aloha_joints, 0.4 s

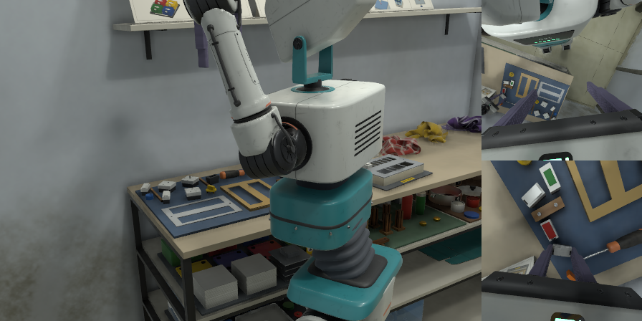R joints 82 69 -90 74 -91 82 -111, 473 -524 45, 0 0 -100, 90 43 0, 46. L joints 163 8 -113 70 -21 110 -122, 303 37 518, 0 0 -100, 0 100 0, 128. Torso joints 391. Base. Camera -398 989 634, 54 -78 -31, -83 -56 -4
[2.836, 0.145, -1.981, 1.215, -0.360, 1.912, -2.128, 1.00, 1.423, 1.213, -1.566, 1.283, -1.584, 1.430, -1.945, 0.36, 0.391, 0.000, 0.000, 0.000]

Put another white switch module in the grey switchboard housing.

[2.837, 0.144, -1.980, 1.214, -0.359, 1.912, -2.127, 1.00, 1.511, 1.292, -1.515, 1.361, -1.589, 1.564, -1.897, 0.28, 0.391, 0.000, 0.000, 0.000]
